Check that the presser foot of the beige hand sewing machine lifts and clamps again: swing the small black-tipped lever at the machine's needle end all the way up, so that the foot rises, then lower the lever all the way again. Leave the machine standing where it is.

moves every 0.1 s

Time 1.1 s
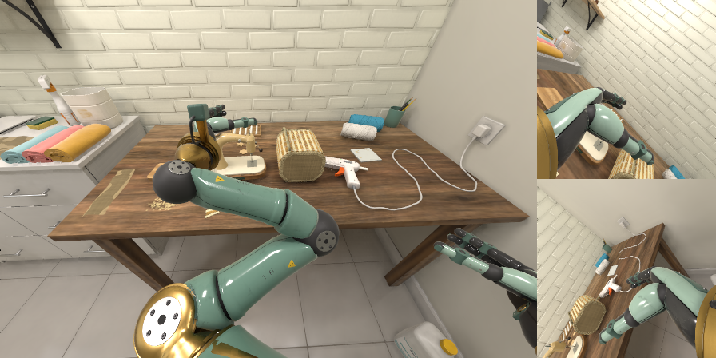C542 R567559282451510587582539542081t513490603i518589604m503590605e588553184 L483536339567501574574498433081t513510603i518411604m503411605e518562287

R499500500 L499500500t500499500i500501500m500501500
L498500502500499497500t500491501i500509501m500509500
L496500506501499492500t500489501i500513501m500512500e499509507
L495500511502498487500t500485501i500514501m500512500e497517513
L494500515502497484500t500488500i500512500m500512500e498519511
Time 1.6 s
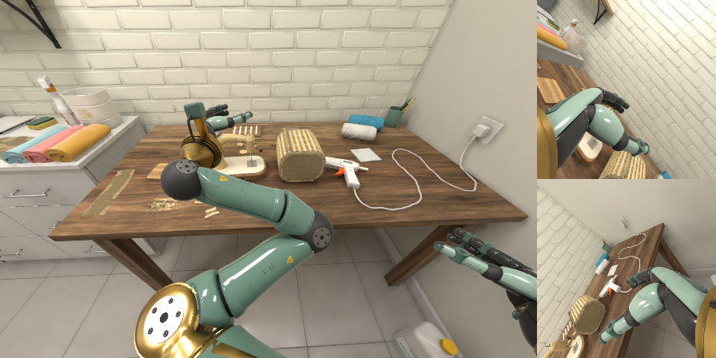C542 R567560282451510587582539542081t513490603i518589604m503590605e588553184 L482536343565490576575488435061t513498605i518425606m503423605e517566290

L494499516503497482500t500488500i500511500m500512500e500515505
L493499516503497481500t500498500i500501500m500505500e499514505
L494499515503497481500t500490499i500505499m500503499e500514503
L494499515503496481500t500497500i500504500m500504500e502512499
L494500516502496482500t500496500m500505500
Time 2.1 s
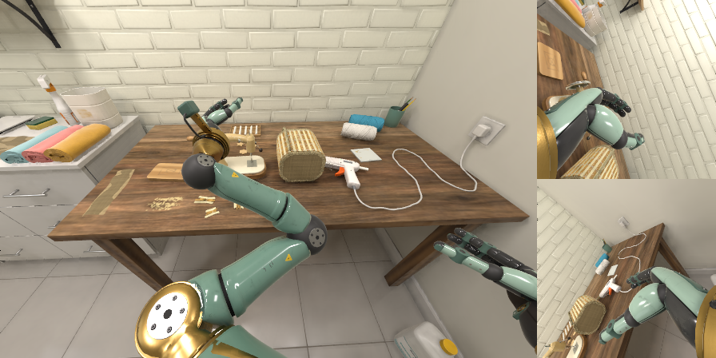C542 R567559282451510587582539542081t513490603i518589604m503590605e588553184 L478534352552465578570465438041t513487604i518434605m504432605e517572292

L494500515502497482500t500492499i500506500m500504500
L495500515503497481500t501480496i500513498m500507499e502507498
L496500515503496481500t500496500i500503500m500502500e500512501
R499500499 L496500515502496482500t500506501i500496500m500499500
L496500515502497482500m500497501
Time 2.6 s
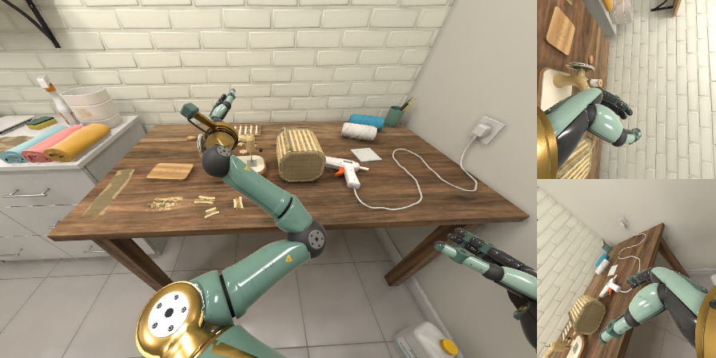C542 R567559282451510587582539542081t513490603i518589604m503590605e588553183 L476533361531446578558445440031t513481604i518439605m504436605e517575292

L496501514503497481500
L497501513503496481500
L498502513502496482500e501499498
L498502513502497482500e500503501
L498503512503497481500
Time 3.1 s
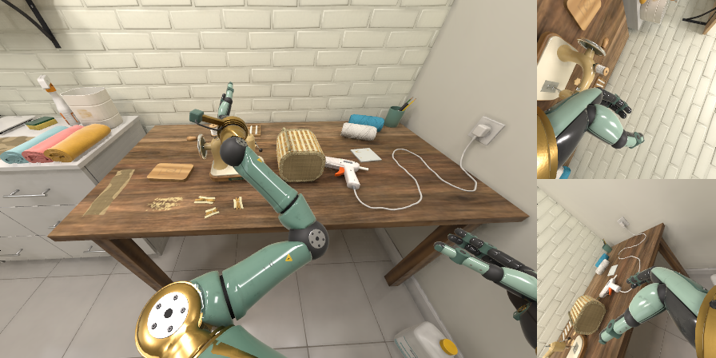C542 R567560282451510587582539542081t513490603i518589604m503590605e587553183 L474534369504435576540431439038t513486605i518436605m503435606e518574291

L499503511503497481500
L501503510502497482500e501493497
L501504510502497482500e500495499
L501505510502497481500e500491498
L502504509502496481500e500488497
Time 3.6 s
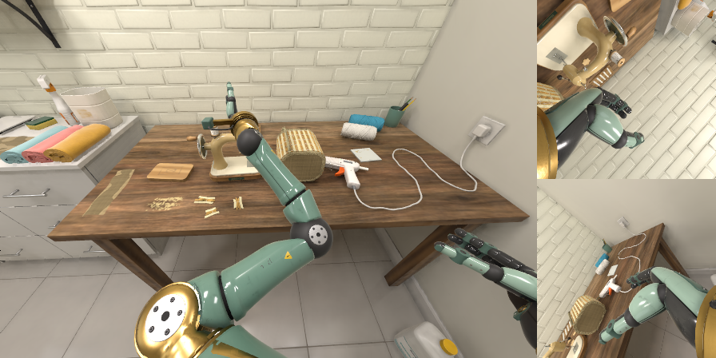C542 R567559282451510587582539542081t513490603i518589604m503590605e587553183 L474536375476435572517424437038t513486605i518436605m503435606e518570290

L503505507503497481500e500489497
L503506506503497481500e499490498
L503506506502497481500e498492500
L504506505502497481500
L504507505503497481500
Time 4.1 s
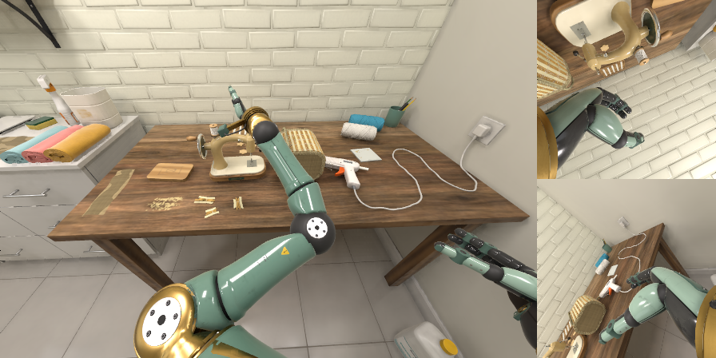C542 R567559282451510587582539542081t513490603i518589604m503590605e587553183 L475539379452444567496425434038t513486605i518436605m503435606e517564288

L505507504503497481500
L505507503502497481500
L505508503502497481500
L505508503503497481500
L506508502503497481500
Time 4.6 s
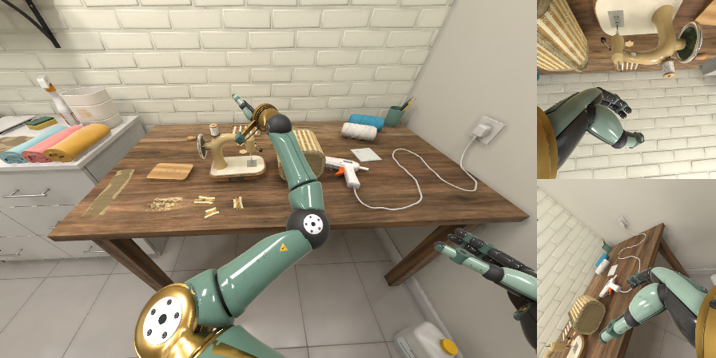C542 R567559282451510587582539542081t513490603i518589604m503590605e587553183 L479544381429463560473435429038t513486605i518436605m503435606e516565291

L506508502502497481500
L506508502502497481500
L506509502503497481500
L506509502503497482500
L506509502503497482500
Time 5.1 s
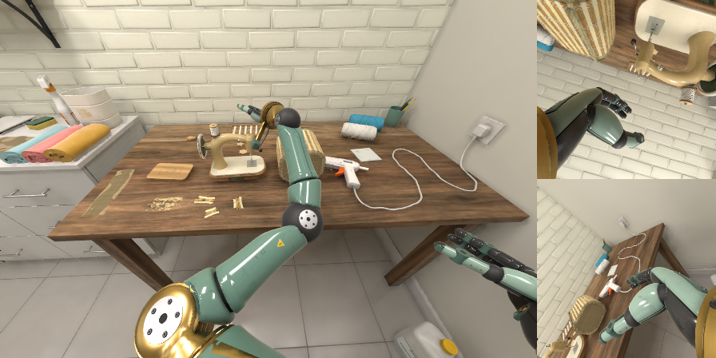C542 R567559282451510587582539542081t513490603i518589604m503590605e587553183 L483549382417488554457452423038t513486605i518436605m503435606e514566294

L506509501502497481500
L506509501502497481500
L505509502503497481500
L505510502503497481500
L505510502503497481500
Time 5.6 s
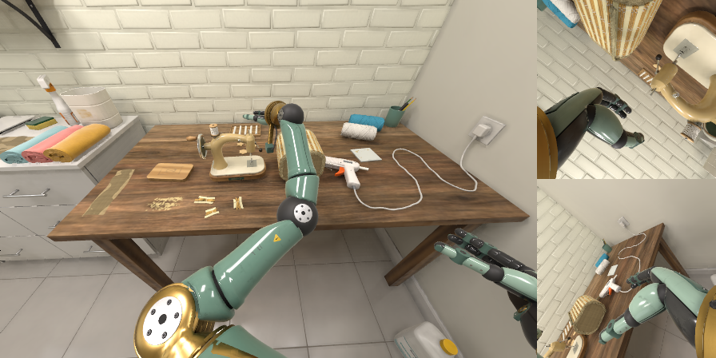C542 R567559282451510587582539542081t513490603i518589604m503590605e587553183 L486555384414514549449471419038t513486605i518436605m503435606e512564296

L504510502502497482500
L504511502502497482500
L504512502503497481500
L503512502503497481500
L503513502503497482500
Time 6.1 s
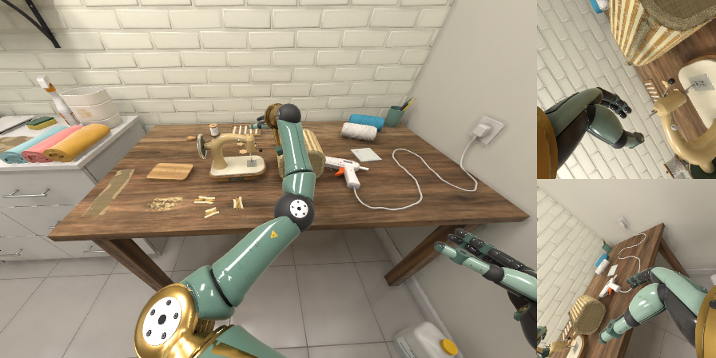C542 R567559282451510587582539542081t513490603i518589604m503590605e587553183 L489562385421541545448494415038t513486605i518436605m503435606e511564298

L503513503502497482500
L502513503502497481500
L502513503503497481500
L502514503503497482500
L501514503503497482500
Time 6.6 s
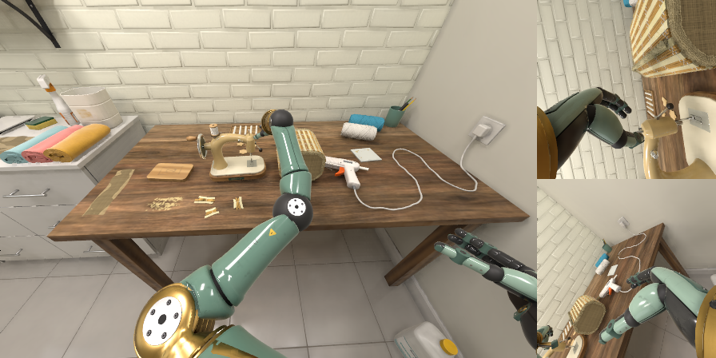C542 R567559282451510587582539542081t513490603i518589604m503590605e587553183 L492571388439566543457518412038t513486605i518436605m503435606e510565298

L501514503503497482500
L502514503502497481500
L502514503502497481500
L501514503503497482500
L500513502503498484500
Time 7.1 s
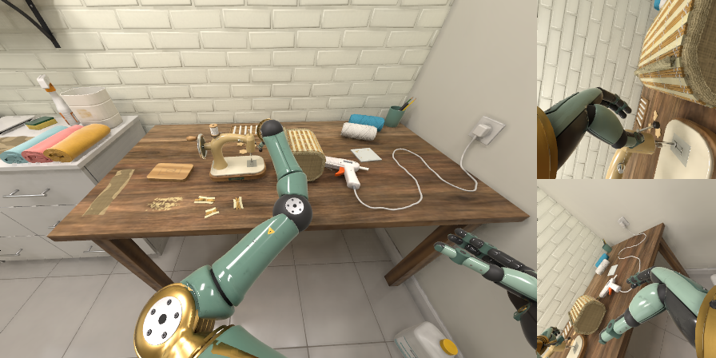C542 R567559282451510587582539542081t513490603i518589604m503590605e587553183 L494579390461581544471535411038t513486605i518436605m503435606e510566299

L500510502502498488500
L500505501501499493500
L500502499
hold
hold
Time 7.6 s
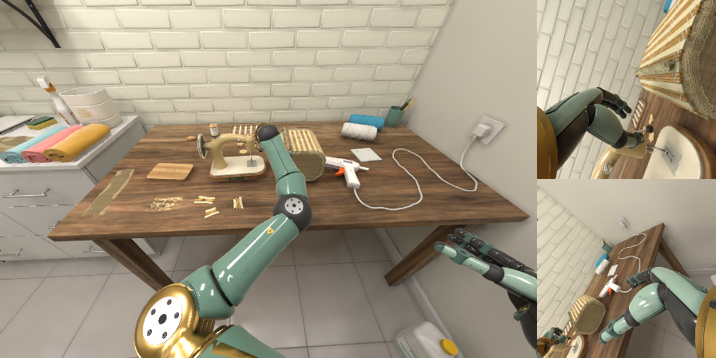C542 R567559282451510587582539542081t513490603i518589604m503590605e587553183 L495582391470584545476540411038t513486605i518436605m503435606e510566299

hold
hold
L498500498
hold
L498500498
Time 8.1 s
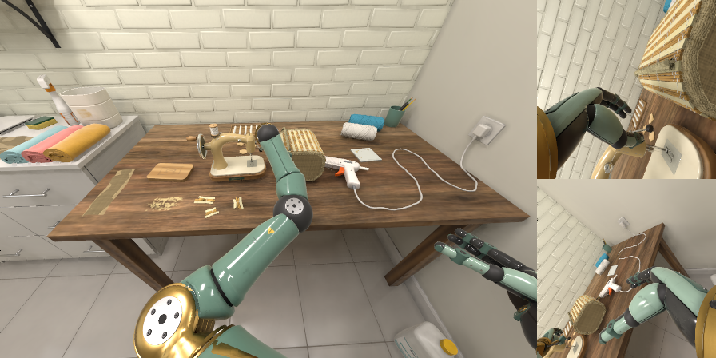C542 R567559282451510587582539542081t513490603i518589604m503590605e587553183 L495582391470584545476539411038t513486605i518436605m503435606e510566299

hold
hold
L498502500t500498500m500501500
L495511504t500490500i500509500m500510500
L492520509t500497500i500501500m500501500
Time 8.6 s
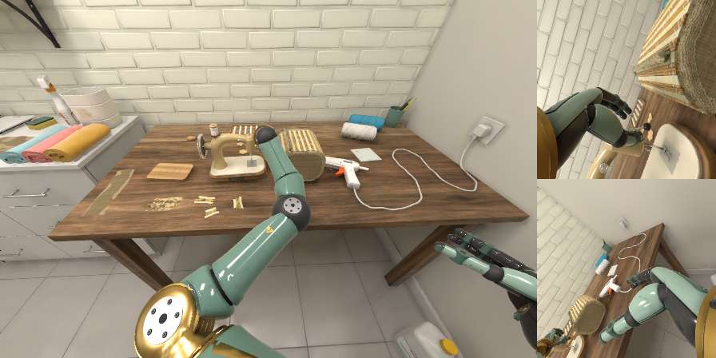C542 R567559282451510587582539542081t513490603i518589604m503590605e587553183 L494585392470584545476539411030t513482605i518439605m503439606e510567300

L490524512t500492499i500505500m500503499
L490524513t500495500i500505500m500506500
L491522510t500496500i500505500m500505500
L493518507t500497500i500505500m500505500
L495511505m500501499
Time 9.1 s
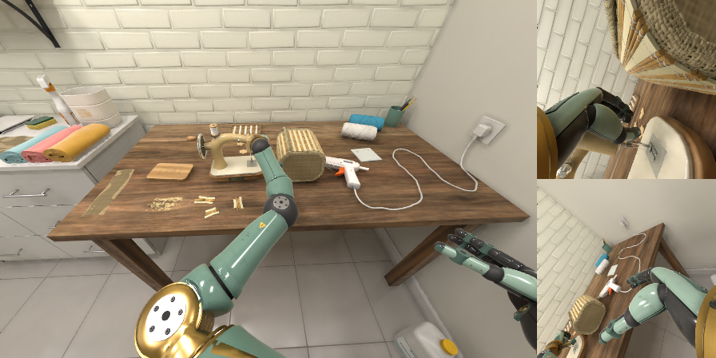C542 R567559282451510587582539542081t513490603i518589604m503590605e588553183 L489597399470584545476539411019t513476604i518445605m504444605e505573305

L497507502t500492498i500505499m500503499
Lt500499500i500501500m500501500
Lt500494499i500504499m500503500
L499499498t500501500i500501500m500500501
Lt500494498i500504499m500502499
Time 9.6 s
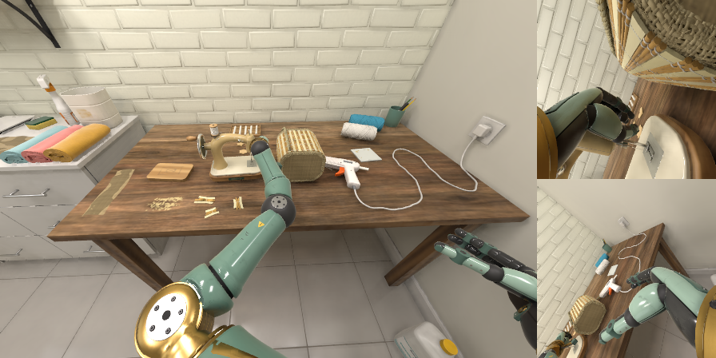C542 R567559282451510587582539542081t513490603i518589604m503590605e587553183 L489598399470584545476539411011t513471604i518449605m504447605e504574306

Lt500503501i500498501m500500501
Lm500501500
Lt500500502i500502501m500504501
Lt500497501i500505500m500506500
Lt500495500i500506500
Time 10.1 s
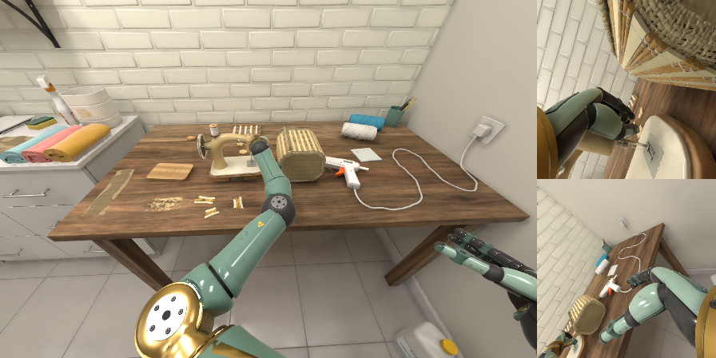C542 R567559282451510587582539542081t513490603i518589604m503590605e587553183 L489598399470584545476539411007t513471605i518451606m504451606e504573306

Lt500494500i500506500m500506500
Lt500494500i500506500m500506500
Lt500495500
L500499499t500495498i500505498m500503498
L502498499t501489496i499508497m500503498
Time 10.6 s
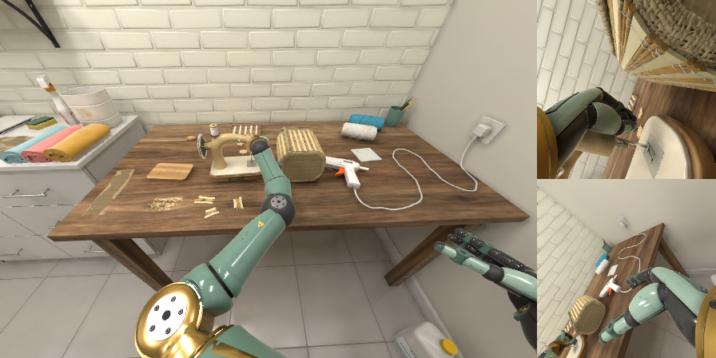C542 R567559282451510587582539542081t513490603i518589604m503590605e587553183 L489598399470584545476539411000t513466605i518456606m504458605e504573306

L504495498t502483493i499511495m500504497
L506493499t501488495i499508497m500503499
L506491499t501487495
L505490498t502490496
L505489498t501495498i499505498m500501500
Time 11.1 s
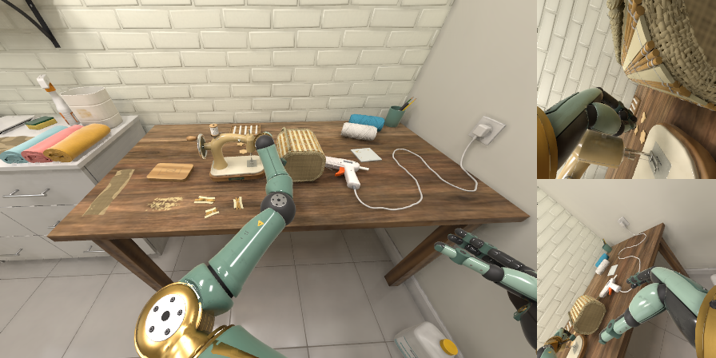C542 R567559282451510587582539541081t513490603i518589604m503590605e587553183 L493594400470584545476539411000t512463604i518458606m503459605e504572306

L503489498
L501489498t501494498
L500489498
L499492497
L499496497
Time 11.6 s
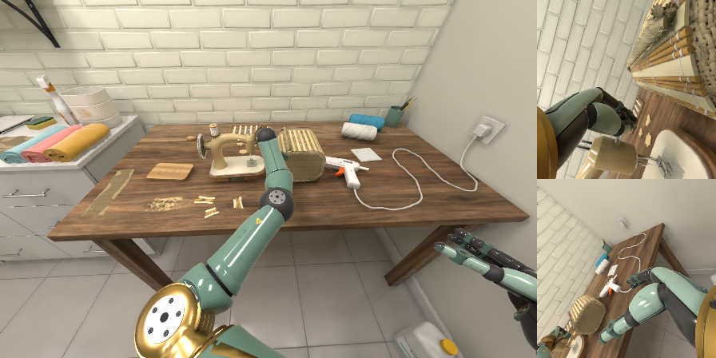C542 R567559282451510587582539542081t513490603i518589604m503590605e587553183 L494589400470584545476539411000t512464604i518457605m503459605e503569306

hold
hold
hold
hold
hold
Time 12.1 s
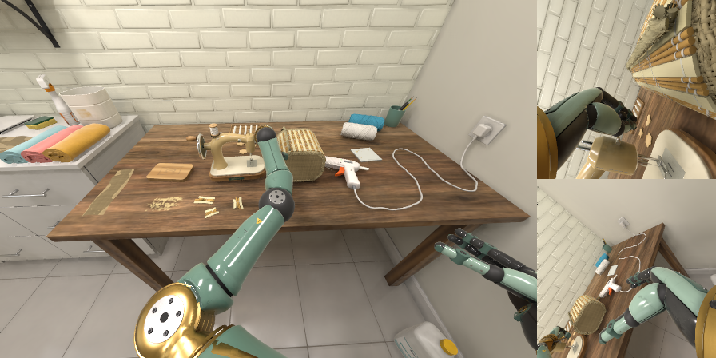C542 R567559281451510587582539542081t513490603i518589604m503590605e587553183 L494589400470584545476539411000t512464604i518457605m503459605e503569306

L499499497
hold
hold
Lt501497499i499503499
Lt500499500i500501500m500501500
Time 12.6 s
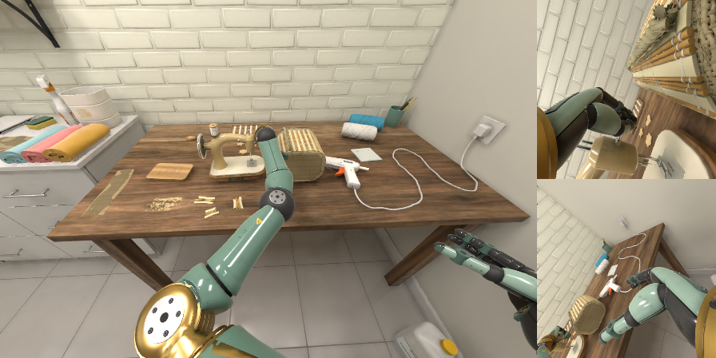C542 R567559281451510587582539542081t513490603i518589604m503590605e587553183 L494588400470584545476539411000t512464604i518457606m503459605e503569305

Lt500502500i500498500m500498500
L499499497t500503500i500497500m500497500
Lt500504500i500497499m500495500
Lt500508500i500492499m500490500
Lt500511500i500486498m500488500
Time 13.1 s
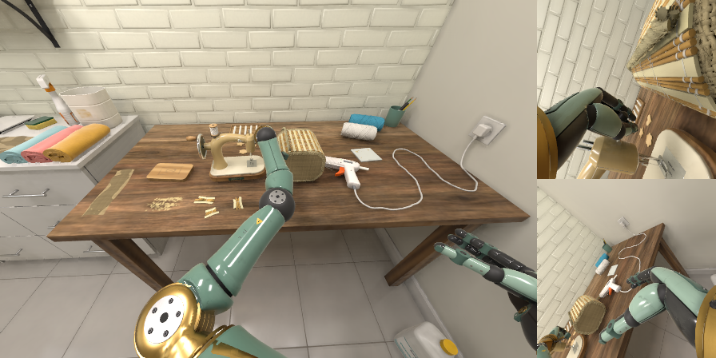C542 R567559281451510587582539542081t513490603i518589604m503590605e587553183 L493588400470584545476539411002t512468604i518453606m503454605e503569305

Li500489499m500489500
Li500494500
hold
L501496496
L504488491i500501500
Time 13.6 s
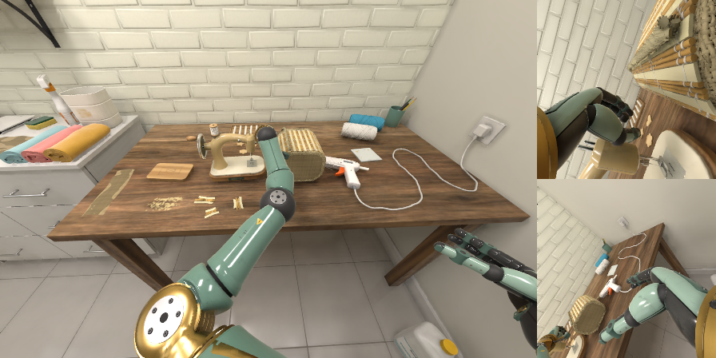C542 R567559282451510587582539541081t513490603i518589604m503590605e587553183 L494587399470584545476539411022t512477604i518443605m503443605e504569305

L506482488
L507481487
L502486487
L495494488
L493502491
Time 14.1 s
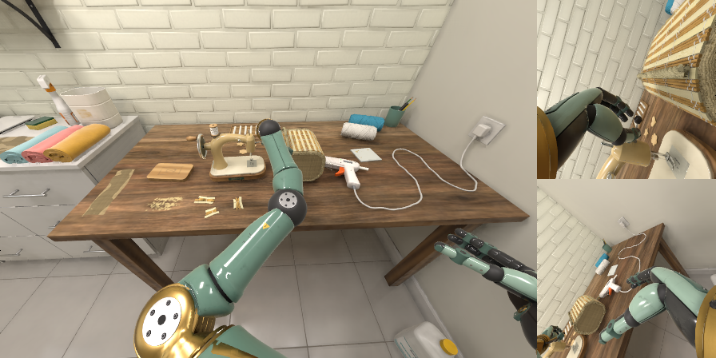C542 R567559282451510587582539542081t513490603i518589604m503590605e587553183 L496580394470584545476540411022t512478604i518443605m503443605e508565301

L496507496
L500511499
L502514499
L501515499e502512501
L499514499e501511502
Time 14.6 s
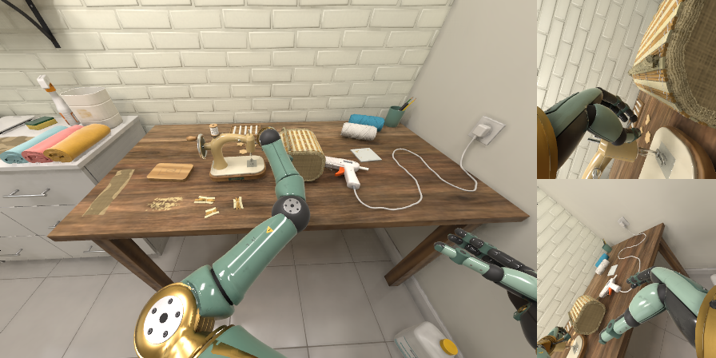C542 R567559282451510587582539542081t513490603i518589604m503590605e587553183 L496586393470584545476540411022t512478604i518443605m503443605e510568300

L497513499i499500500e501509500
L497512498
L497510498
L496508498m501500501
L497505499
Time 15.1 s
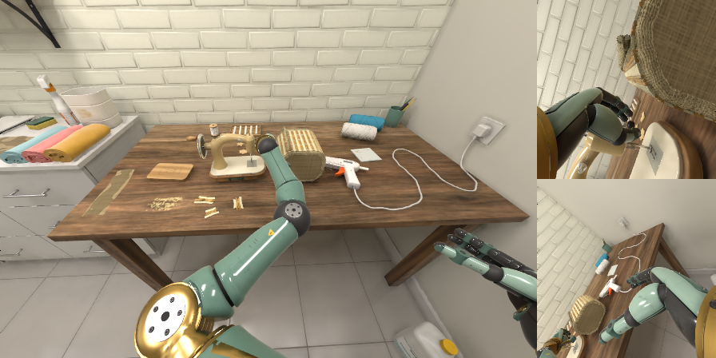C542 R567560282451510587582539541081t513490603i518589604m503590605e587553183 L495592393470584545476539411022t512478604i517443605m503443605e511571299

L498502499i501500500
hold
hold
hold
hold
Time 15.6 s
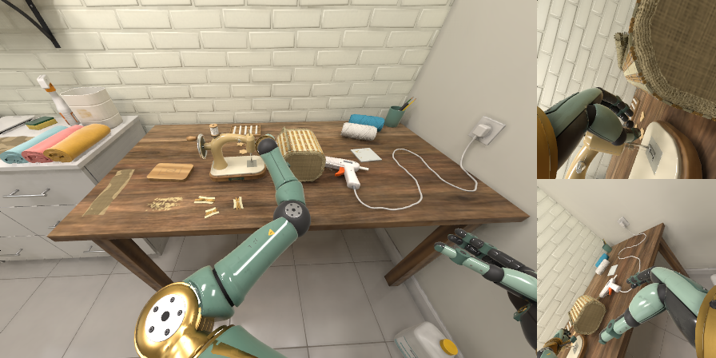C542 R567559282451510587582539542081t513490603i518589604m503590605e587553183 L495593393470584545476539411022t512478604i518443605m504443606e511571300

L499500499
hold
L499500499
hold
hold
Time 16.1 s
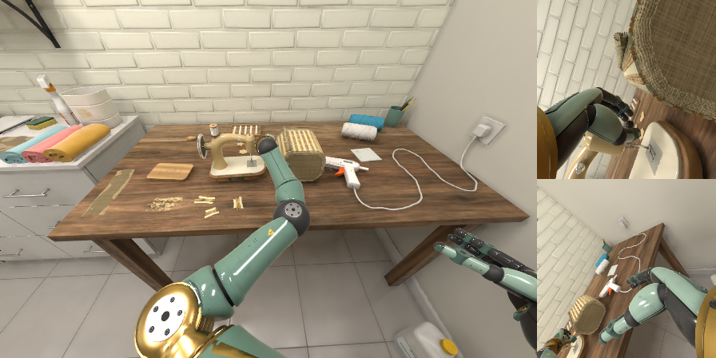C542 R567559282451510587582539542081t513490603i518589604m503590605e587553183 L495593393470584545476539411022t512478604i518443605m504443606e510571300

L502489494t500509500i500492500m499492499
L505478488t500517500i500483500m499485500
L507471484t500525500i500476500m500478500
L509468483t501525499i500476499m500474500
L508471485
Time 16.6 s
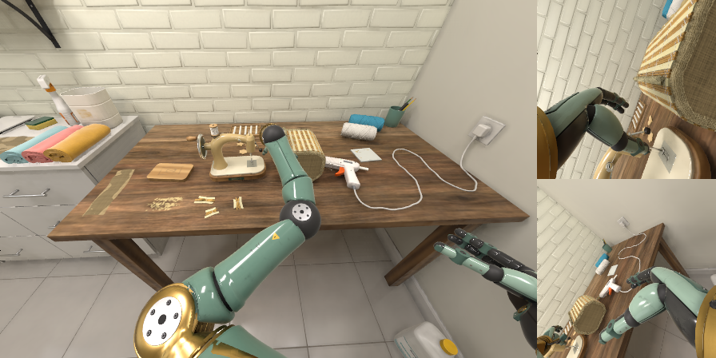C542 R567559282451510587582539542081t513490603i518589604m503590605e587553183 L499579387470584545476540411073t513503604i518417605m503418606e513565295

L505477489t500511498
L502488494t500505499i500496499
L500497497
hold
hold
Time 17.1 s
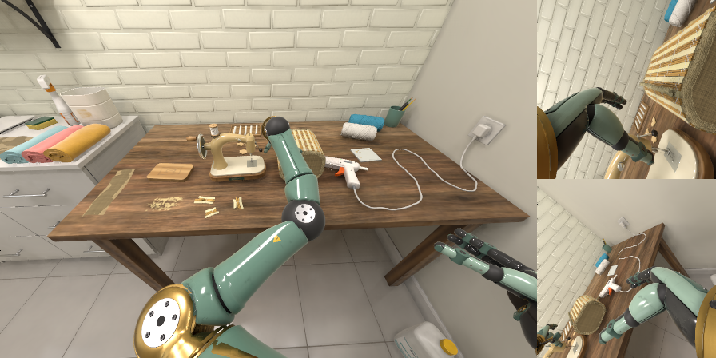C542 R567560282451510587582539542081t513490603i518589604m503590605e587553183 L500574384470584545476539411081t513511603i518411604m503411605e514563293

hold
hold
hold
hold
hold
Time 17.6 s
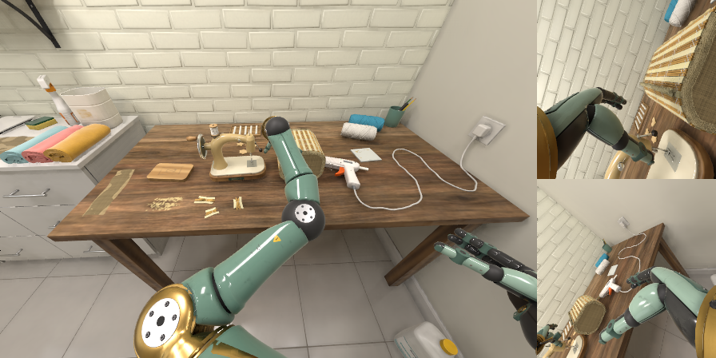C542 R567559282451510587582539542081t513490603i518589604m503590605e587553183 L500574384470584545476539411081t513511603i518411604m503411605e514563293

hold
hold
hold
hold
hold
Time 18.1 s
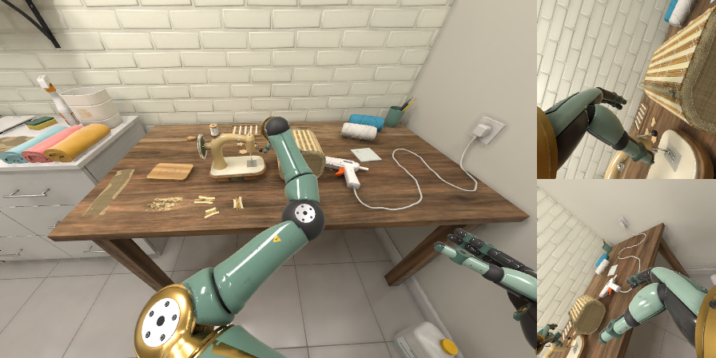C542 R567559282451510587582539542081t513490603i518589604m503590605e587553183 L500574384470584545476539411081t513511603i518411604m503411605e514563293

hold
hold
